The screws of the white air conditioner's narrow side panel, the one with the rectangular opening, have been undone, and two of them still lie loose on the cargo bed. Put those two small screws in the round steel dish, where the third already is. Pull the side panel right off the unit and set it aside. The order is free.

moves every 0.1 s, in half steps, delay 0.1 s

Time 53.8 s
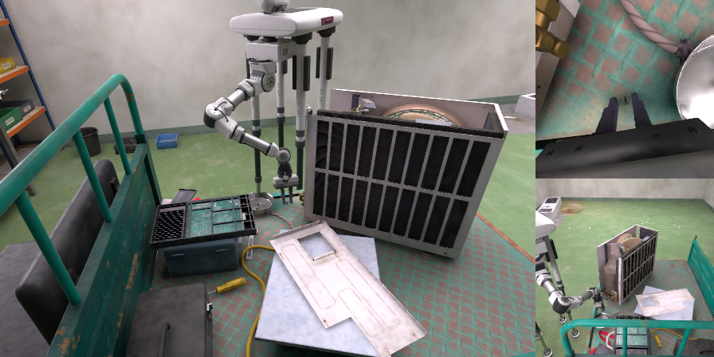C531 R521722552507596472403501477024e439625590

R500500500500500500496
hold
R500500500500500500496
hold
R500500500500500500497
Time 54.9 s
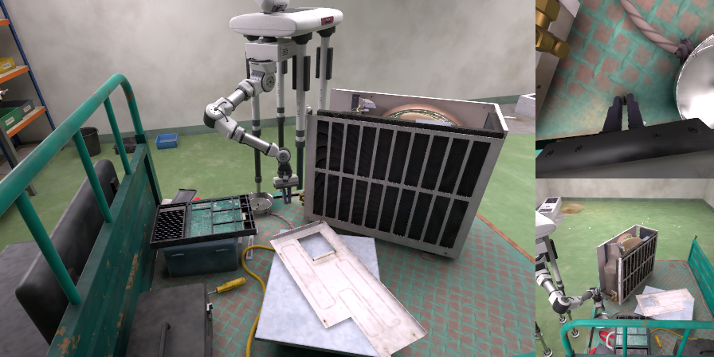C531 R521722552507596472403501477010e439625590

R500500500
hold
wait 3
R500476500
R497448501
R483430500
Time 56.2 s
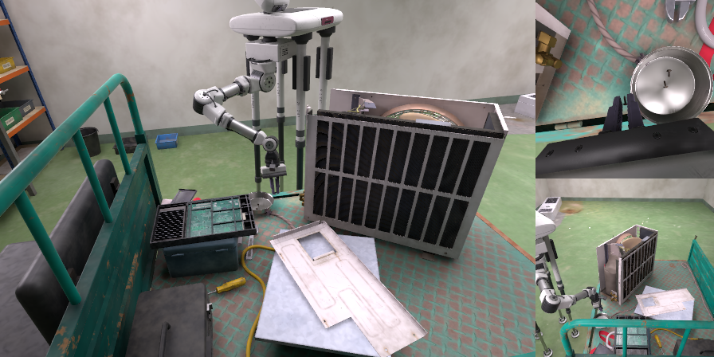C531 R507707552507596472403501477010e427611598

R420508498e463478542
R445506499
R473502498
R492500499
hold
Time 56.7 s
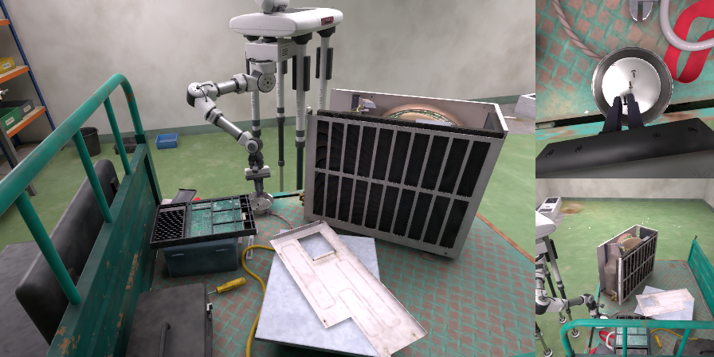C531 R488709551507596472403501477010e419606609

hold
R499516502
R497530503
R497534503
R497532501
R500528500
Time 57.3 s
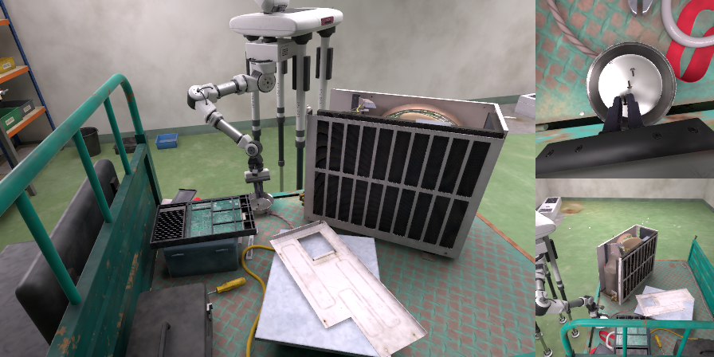C531 R488713551507596472403501477010e419610609

R500522500500500500513
R500514500
hold
hold
hold
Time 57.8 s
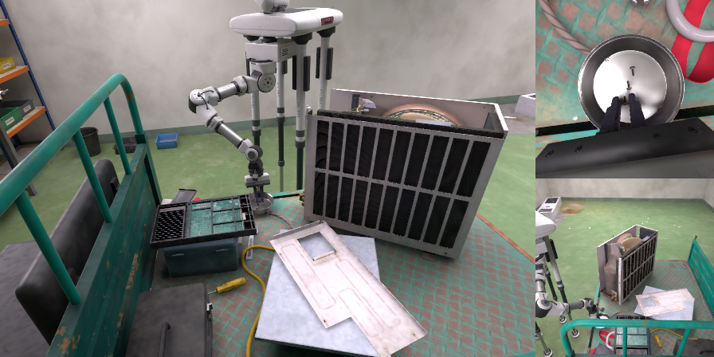C531 R488719551507596472403501477023e419614609

hold
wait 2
R500478500
R500454500500500500510
R499432502e491444507
R499420504500500500540
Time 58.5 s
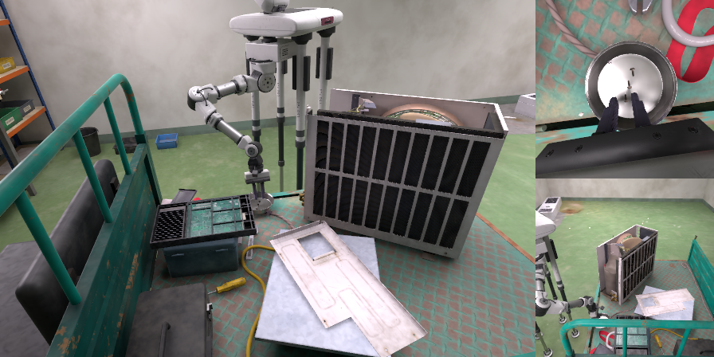C531 R488712552507596472403501477023e418611609

R496410505
R497406507500500500540e492424521
R498408512500500500540e495422524
R498414512500500500540
R496434509502500501540
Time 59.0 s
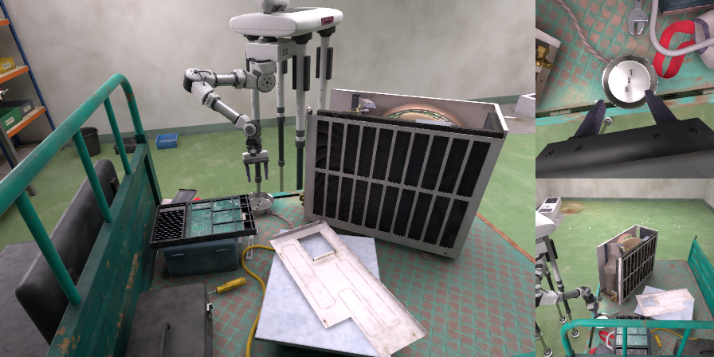C531 R487688554507596471403500477076e416591614

R498456506502500501527
R499478502
hold
hold
hold
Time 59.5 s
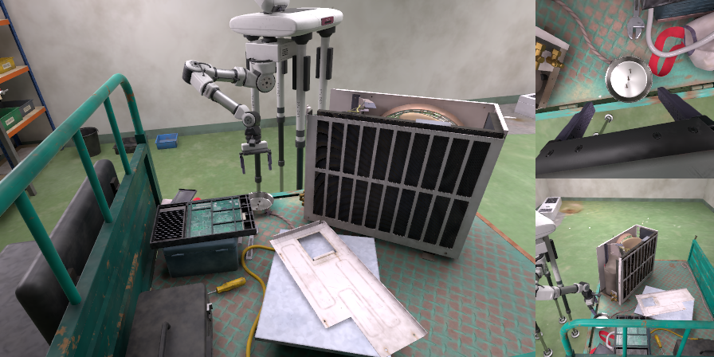C531 R487679555507596472403500477110e416583618

hold
hold
hold
hold
hold
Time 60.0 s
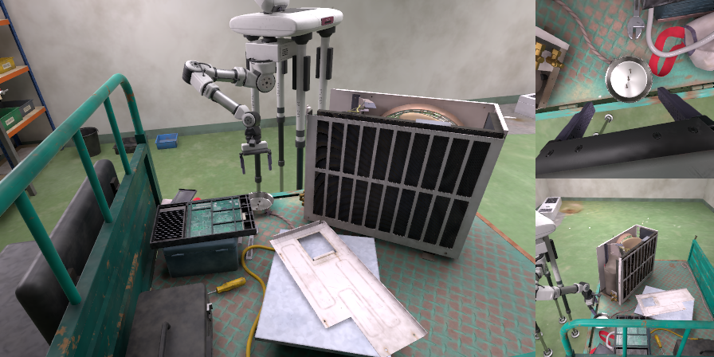C531 R487680555507596472403500477110e416583618

hold
hold
hold
hold
hold
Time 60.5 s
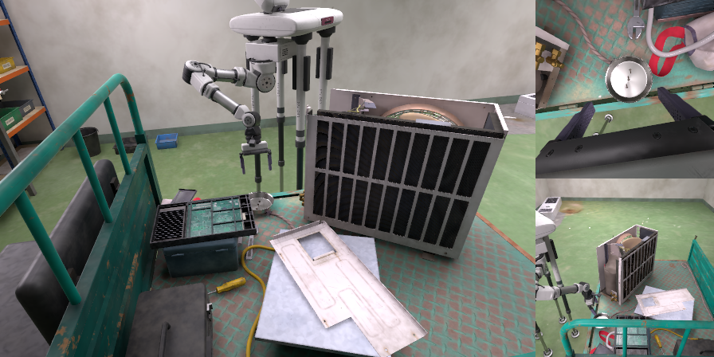C531 R487680555507596472403500477110e416583618

done
